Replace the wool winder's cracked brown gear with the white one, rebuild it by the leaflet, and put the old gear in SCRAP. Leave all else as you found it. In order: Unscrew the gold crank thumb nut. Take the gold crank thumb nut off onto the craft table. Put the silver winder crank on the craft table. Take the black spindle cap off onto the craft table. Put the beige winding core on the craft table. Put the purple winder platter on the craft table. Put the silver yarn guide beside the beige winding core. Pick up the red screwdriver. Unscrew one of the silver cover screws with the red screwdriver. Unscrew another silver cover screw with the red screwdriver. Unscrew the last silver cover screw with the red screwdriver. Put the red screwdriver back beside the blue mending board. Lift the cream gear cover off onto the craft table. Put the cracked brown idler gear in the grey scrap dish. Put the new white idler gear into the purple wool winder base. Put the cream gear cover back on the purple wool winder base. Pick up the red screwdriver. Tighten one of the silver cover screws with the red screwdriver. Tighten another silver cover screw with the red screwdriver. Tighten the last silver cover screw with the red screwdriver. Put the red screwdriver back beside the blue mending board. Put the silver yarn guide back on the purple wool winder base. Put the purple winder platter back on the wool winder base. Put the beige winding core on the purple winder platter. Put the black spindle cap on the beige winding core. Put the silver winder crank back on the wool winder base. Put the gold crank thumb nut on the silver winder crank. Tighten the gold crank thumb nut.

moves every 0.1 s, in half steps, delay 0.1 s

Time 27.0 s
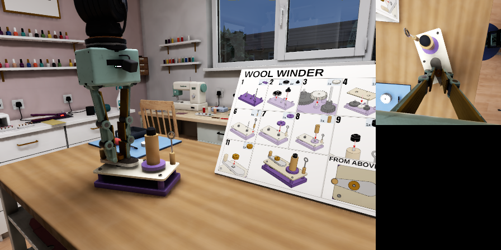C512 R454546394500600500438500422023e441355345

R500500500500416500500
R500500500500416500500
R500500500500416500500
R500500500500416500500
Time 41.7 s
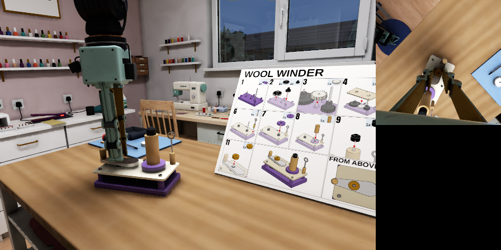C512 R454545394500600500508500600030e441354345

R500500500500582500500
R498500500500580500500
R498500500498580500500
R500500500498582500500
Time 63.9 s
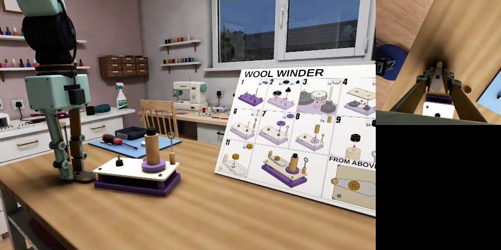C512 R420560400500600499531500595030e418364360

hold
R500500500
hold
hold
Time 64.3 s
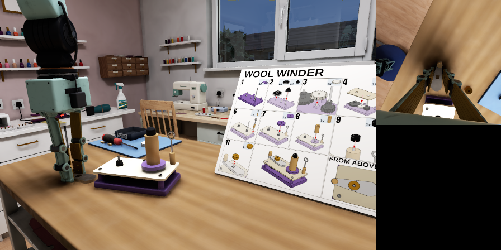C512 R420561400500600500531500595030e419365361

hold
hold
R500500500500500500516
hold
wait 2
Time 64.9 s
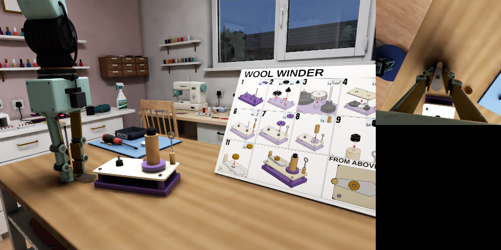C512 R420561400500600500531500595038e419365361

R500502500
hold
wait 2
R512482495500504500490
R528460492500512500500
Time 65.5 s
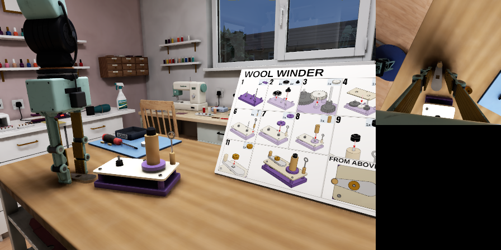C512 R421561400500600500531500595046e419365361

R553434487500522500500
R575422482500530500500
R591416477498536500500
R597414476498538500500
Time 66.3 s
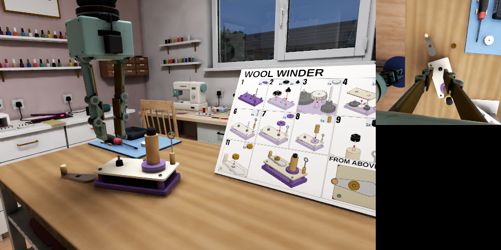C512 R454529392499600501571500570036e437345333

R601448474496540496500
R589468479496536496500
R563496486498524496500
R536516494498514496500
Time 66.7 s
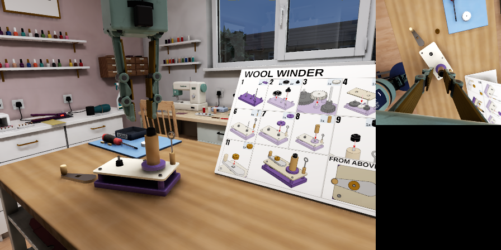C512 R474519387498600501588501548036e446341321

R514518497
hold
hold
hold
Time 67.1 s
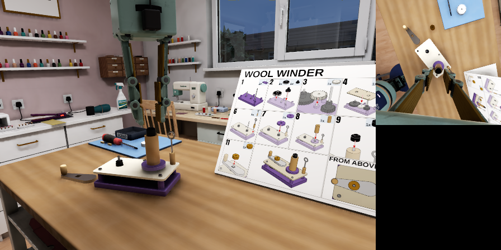C512 R477522386499600500589501545036e448342323

R500502500
hold
hold
hold
R500512500
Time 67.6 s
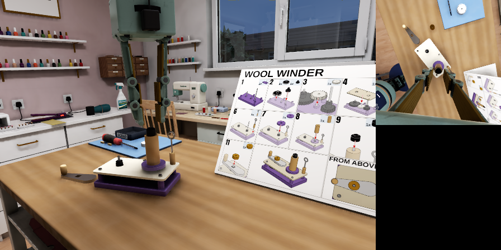C512 R477522386500600500589500545036e448342323

R500524500
R500530500
R500526500
R500520500
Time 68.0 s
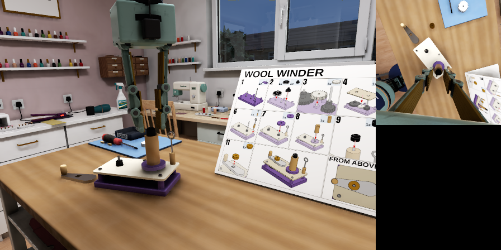C512 R477527386500600500589500545036e449344326

R500512500
R500504500
hold
hold
R500500500500500500464
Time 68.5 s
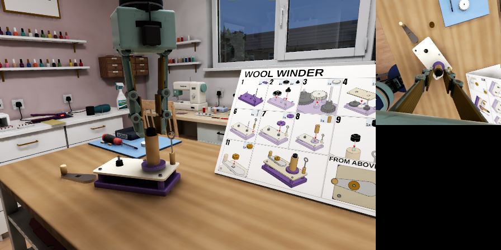C512 R477529386500600500589500545036e450345328

hold
hold
hold
hold
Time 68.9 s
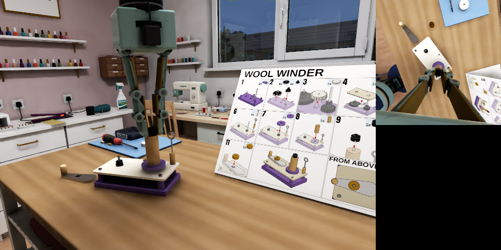C512 R477529386500600500589500545021e450345328

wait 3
R500494500
R500488500
R500478500
R502474498500502500500
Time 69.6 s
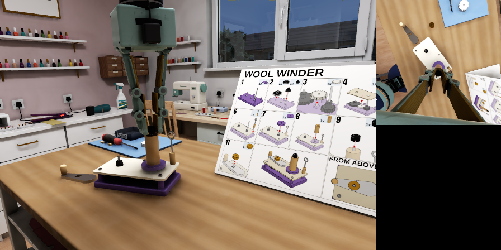C512 R477527386500600500589500545021e450345327

R511478489500508500500
R527488478500516500500
R552510461500532500500
R573532446498544500500
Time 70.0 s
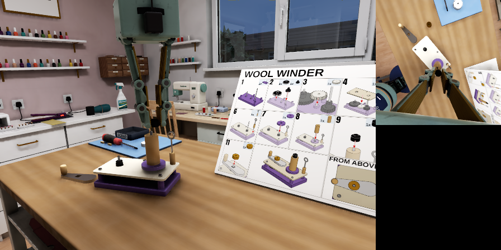C512 R481524383500600501593500537021e450342323

R584548435498552500500
R588556431498554498500
R588560429498554496500
R586564431498552494500
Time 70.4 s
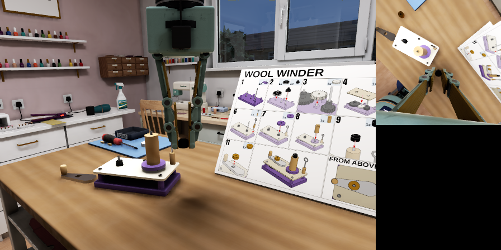C512 R498534370498600501600502500021e464346322

R584566431498552494500
R582568433498552496500
R577568439498548496500
R565566448498540496500
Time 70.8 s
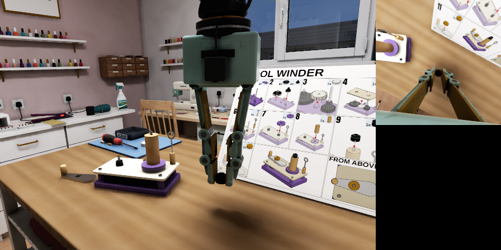C512 R516548355498600501593502463021e482354321

R546556463498528494500
R529546476498518494500
R513532489
R504520498
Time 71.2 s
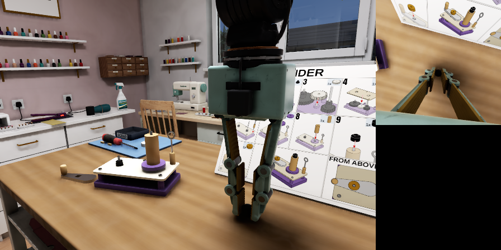C512 R525559348499600500584501446021e496363322

R500508500
hold
hold
hold
hold
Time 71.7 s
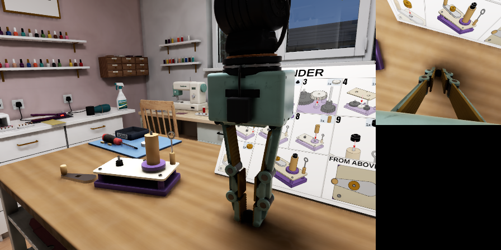C512 R525561348500600500584500446021e497364323

hold
hold
R500500500500502500515
hold
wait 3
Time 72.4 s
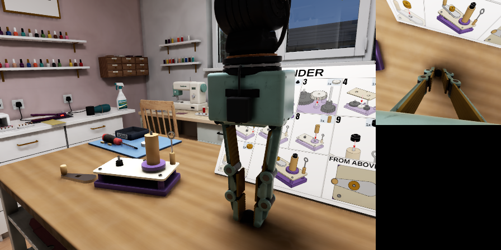C512 R525561348500600500584500445032e497364323

hold
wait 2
R488482509500500500510
R475460519
R454436537500504500500
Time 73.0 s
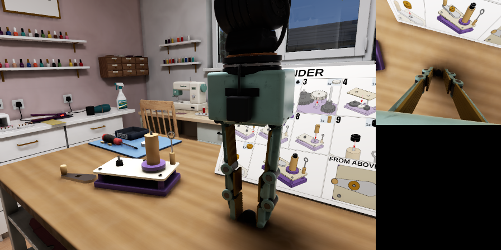C512 R524560349500600500584500445036e496363323

R437424550500506500500
R421418561500506502500
R416418565500506502500
R416422567500506502500
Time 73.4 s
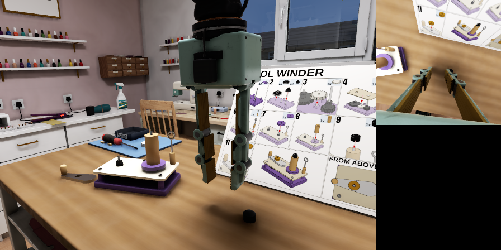C512 R512544358501600500582499442046e479353322

R412426569500506504500
R410430571500506504500
R410438573500508504500
R414454567500508506500
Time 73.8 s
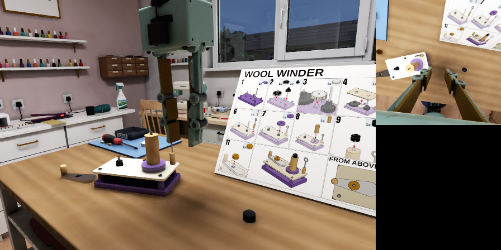C512 R494528373502600500579498438046e459344320

R423472561502506506500
R446498541
R469516524
R491520511
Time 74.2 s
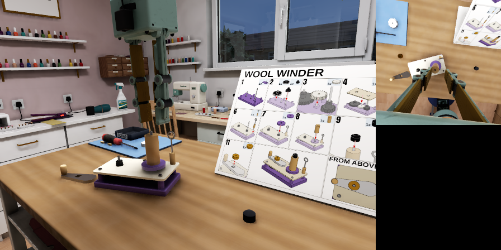C512 R478522385502600499576498435046e448342322

hold
hold
hold
hold
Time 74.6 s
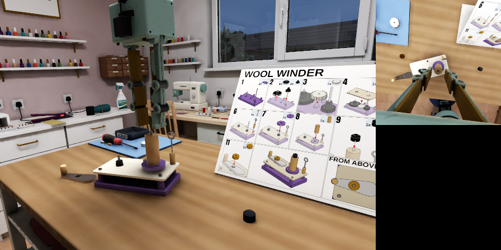C512 R477524386500600500576500435046e448343324

R500500500500502500500
hold
hold
hold
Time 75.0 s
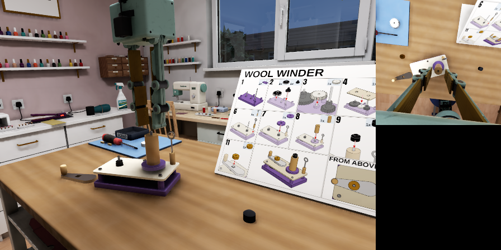C512 R477524386500600500576500435046e449343324

R500520500
R500540500500502500500
R500552500
R500548500
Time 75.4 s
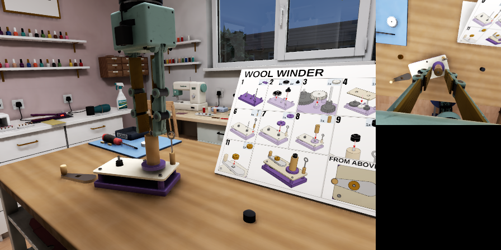C512 R477530386500600500575500434046e450345327

R500534498
R500522500
hold
hold
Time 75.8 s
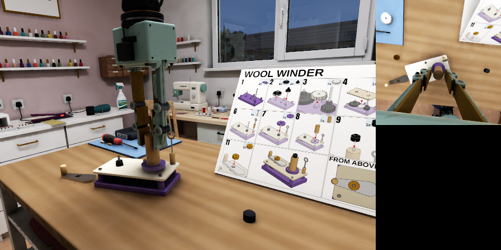C512 R477536386500600500575500434046e452349333

hold
R500500500500500500460
R500500500500500500460
R500500500500500500460
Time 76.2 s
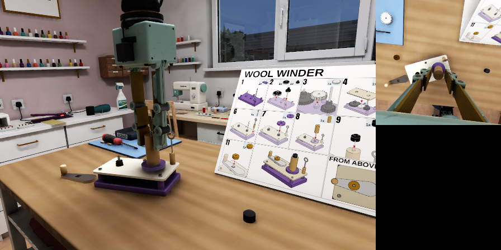C512 R477536386500600500575500434045e452349333

R500500500500500500460
R500500500500500500470
hold
hold
hold
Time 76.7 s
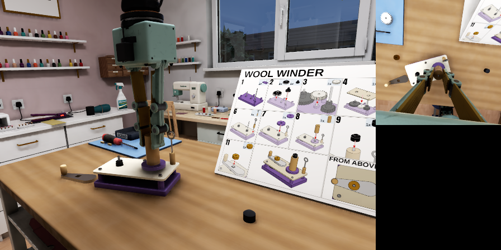C512 R477536386500600500575500434029e452349333

R500488500
R500470500
R500440500
R500418500
R500412500
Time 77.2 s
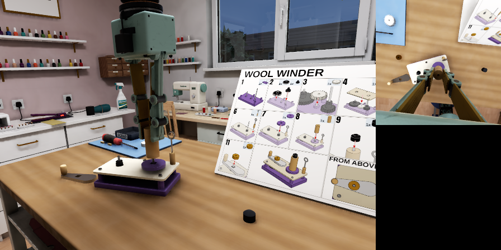C512 R477530386500600501575500434028e450346328

R502424498
R514450493
R531476486
R563506474
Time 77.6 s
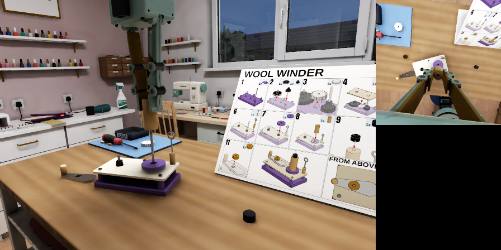C512 R478514385501600501575500434028e446338317

R588528463
R602548456500498500500
R602562456
R594574458
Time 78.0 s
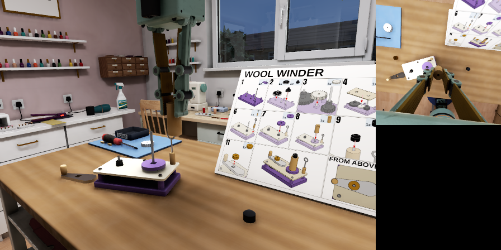C512 R494519379498600500576502434028e457341316

R586584461
R568590468
R551592477
R529580486
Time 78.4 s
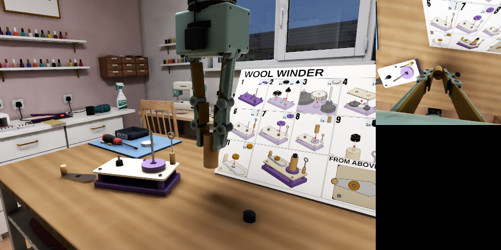C512 R512536371497600500576502435028e474351322

R514562493
R502538498
R498522502
R498508500
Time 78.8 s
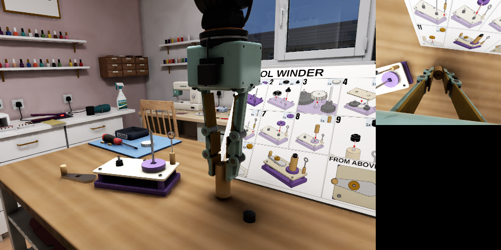C512 R516549369499600500576501435028e483359329

hold
hold
hold
hold
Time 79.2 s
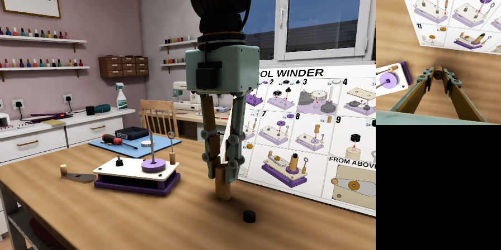C512 R516550369500600500576500435028e483359329

hold
hold
R500500500500500500517
hold
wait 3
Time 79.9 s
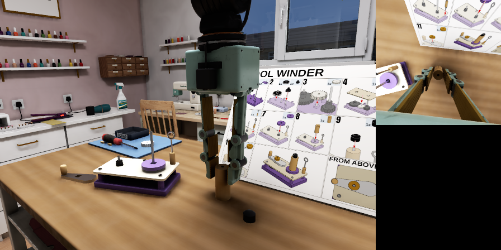C512 R516550369500600500576500435045e483360329

hold
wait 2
R498480500500500500526
R492454504500498500500
R475422511500492500500
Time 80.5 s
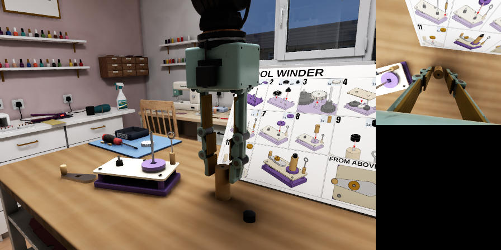C512 R516548369500600500576500435052e482359329

R455408521500486500500
R432408530498482500500
R412420537498476500500
R398440546498472502500
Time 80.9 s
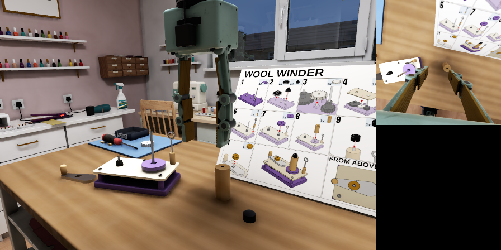C512 R505529374501600500582499443072e468348321

R393458548498470504500
R398480546500472504500
R412496539500476504500
R439510526500482504500
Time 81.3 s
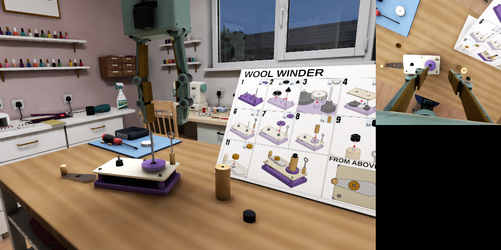C512 R484522383502600500592498461072e452342321

R465518516500490504500
R484514505
R494506502502498504500
hold
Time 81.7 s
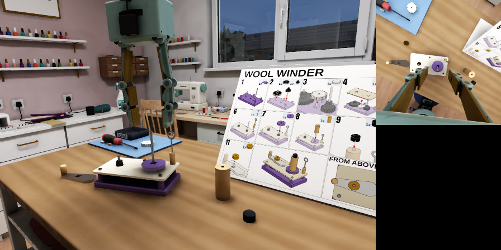C512 R477524386501600499595498467072e448343324

hold
R500500500500500502500
hold
hold
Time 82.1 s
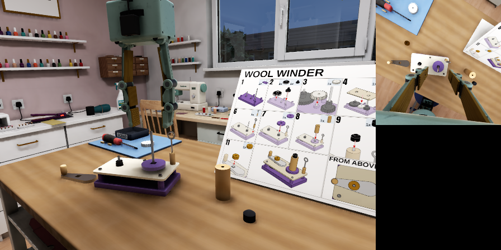C512 R477524386500600500595500468072e449343324

hold
R500522500
R498550500500498500500
R498576500
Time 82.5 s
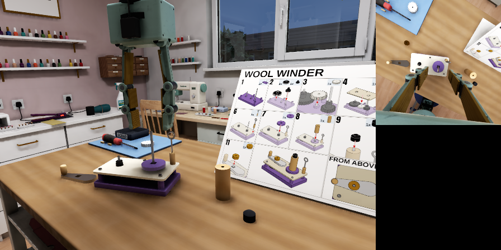C512 R477527386500600500595500468072e449344325

R500584500
R500580500
R500566500
R498542498
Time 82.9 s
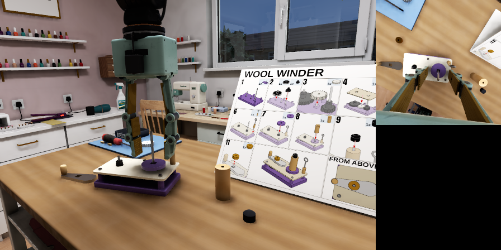C512 R477544386500600499595500469072e455353337

R500522498
R500508500
hold
R500500500
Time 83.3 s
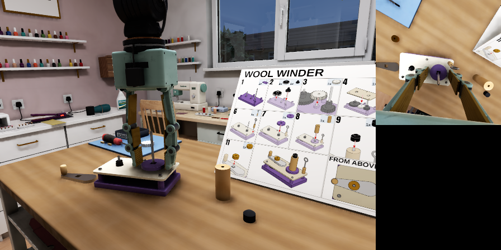C512 R477548386500600500595500469072e456356342

R500500500500500500460
R500500500500500500460
R500500500500500500460
hold
R500500500500500500460
R500500500500500500490
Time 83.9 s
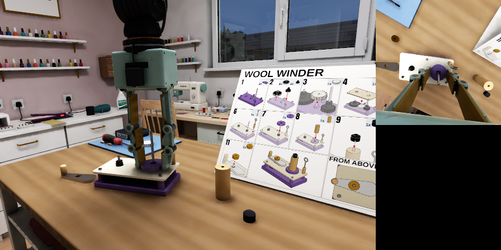C512 R477548386500600500595500469056e456356342

R500500500500500500490
R500500500500500500490
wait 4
R500486500
R500468500
R500438500
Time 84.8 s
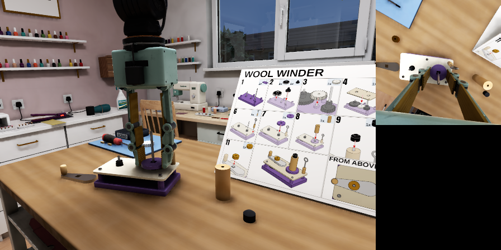C512 R477547386500600500595500469056e456356341

R500414500
R500406500
R500414502
R505440514
